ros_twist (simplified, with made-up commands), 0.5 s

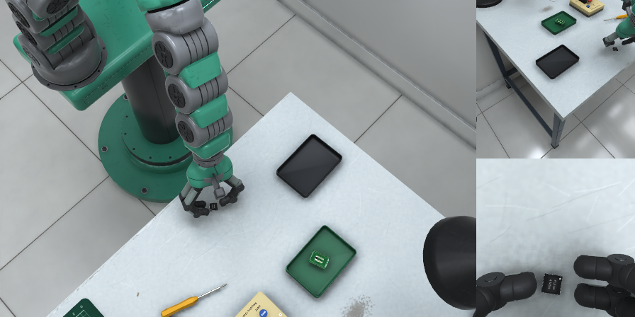R 585 -239 876, 30 -26 -92, -43 -90 12, 26, tips 0 -22 128, 12 21 130, -12 21 130. L 444 191 1142, 57 -52 -64, -67 -74 0, 126, tips 0 75 145, 12 -74 147, -12 -74 147. Camera 884 -450 1963, -29 28 -92, 71 70 -1

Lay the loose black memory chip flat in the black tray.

right_twist: {linear: {x: -0.005, y: 0.002, z: -0.042}, angular: {x: 0.00, y: 0.00, z: 0.00}}
right_gripper: {position: 0.025}
right_thumb: {thumb_x: 0.000, thumb_y: -0.001, thumb_z: 0.000}
right_index: {index_x: 0.000, index_y: 0.000, index_z: 0.001}
right_middle: {middle_x: 0.000, middle_y: 0.001, middle_z: 0.001}
left_twist: {linear: {x: 0.000, y: 0.000, z: 0.000}, angular: {x: 0.00, y: 0.00, z: 0.00}}
left_gripper: {position: 0.126}
left_thumb: {thumb_x: 0.000, thumb_y: 0.000, thumb_z: 0.000}
left_index: {index_x: 0.000, index_y: 0.000, index_z: 0.000}
left_middle: {middle_x: 0.000, middle_y: 0.000, middle_z: 0.000}
